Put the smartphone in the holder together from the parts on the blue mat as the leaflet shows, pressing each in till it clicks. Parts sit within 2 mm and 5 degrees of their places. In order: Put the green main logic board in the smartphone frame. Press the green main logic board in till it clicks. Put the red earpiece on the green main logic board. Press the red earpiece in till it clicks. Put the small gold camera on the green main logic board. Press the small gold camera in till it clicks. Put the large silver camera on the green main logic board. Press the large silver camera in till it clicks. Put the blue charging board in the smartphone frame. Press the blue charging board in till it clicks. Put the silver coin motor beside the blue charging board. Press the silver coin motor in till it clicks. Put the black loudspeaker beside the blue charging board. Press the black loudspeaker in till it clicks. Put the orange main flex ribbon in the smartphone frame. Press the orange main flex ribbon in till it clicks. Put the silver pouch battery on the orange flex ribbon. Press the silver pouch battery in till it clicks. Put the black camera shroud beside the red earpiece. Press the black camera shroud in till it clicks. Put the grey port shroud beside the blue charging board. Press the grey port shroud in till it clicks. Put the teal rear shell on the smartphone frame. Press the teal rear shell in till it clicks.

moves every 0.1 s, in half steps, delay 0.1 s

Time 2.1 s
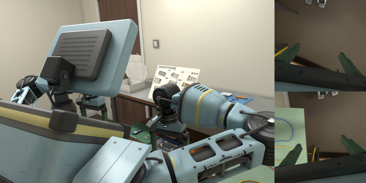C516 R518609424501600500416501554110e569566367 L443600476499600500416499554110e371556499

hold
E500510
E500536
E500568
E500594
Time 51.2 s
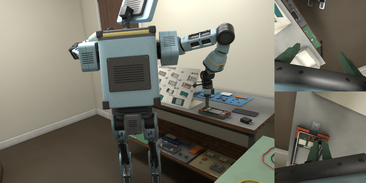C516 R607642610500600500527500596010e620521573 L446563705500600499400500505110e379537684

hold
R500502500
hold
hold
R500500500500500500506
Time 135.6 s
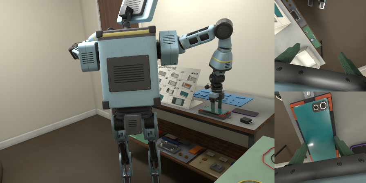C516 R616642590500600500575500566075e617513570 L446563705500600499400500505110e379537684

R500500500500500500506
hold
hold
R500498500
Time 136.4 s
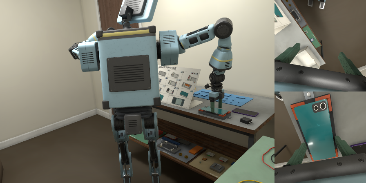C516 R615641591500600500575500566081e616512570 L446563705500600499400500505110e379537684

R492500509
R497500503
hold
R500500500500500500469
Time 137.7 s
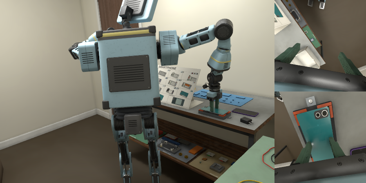C516 R613642593500600500575500566050e617514569 L446563705500600499400500505110e379537684

R500522500
R500528500501500501500
R500530500
hold
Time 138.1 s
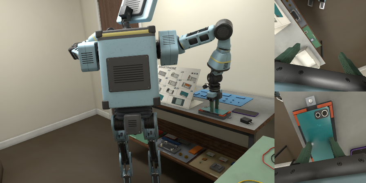C516 R613642593500600500575500566050e617514570 L446563705500600499400500505110e379537684

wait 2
R499508501
R500484500
R501456501
R504436501501500499530
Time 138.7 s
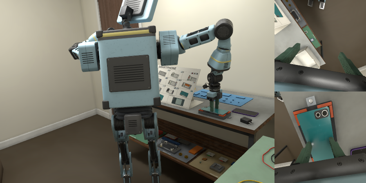C516 R613640593500600500575500566050e615509571 L447563705499600499400499505110e379537684

R513434498
R523440499e485428550
R525448499e490434574
R524460500e498448589
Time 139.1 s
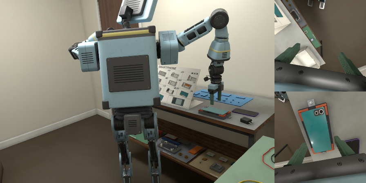C516 R616626593500600500575500566080e612494581 L446562705500600499400500505110e379536684

R521472500e505466603
R513484501e506484575
R506494500e503496532
hold
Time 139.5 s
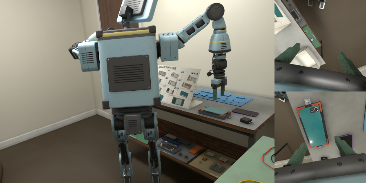C516 R620621593500600500575500566080e613489596 L446563705500600499400500505110e379536684

hold
hold
hold
hold
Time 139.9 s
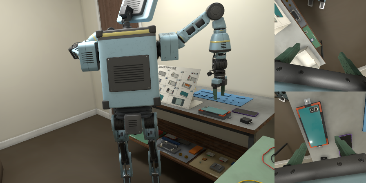C516 R620621593500600500575500566080e613489596 L446563705500600499400500505110e379536684

hold
hold
hold
hold
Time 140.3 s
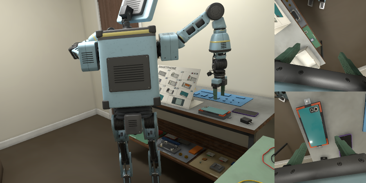C516 R620621592500600500575500566080e613489596 L446563705500600499400500505110e379536684

hold
hold
hold
hold
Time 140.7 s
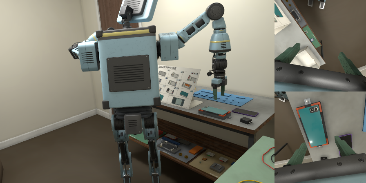C516 R620621593500600500575500566080e613489596 L446563705500600499400500505110e379536684

done
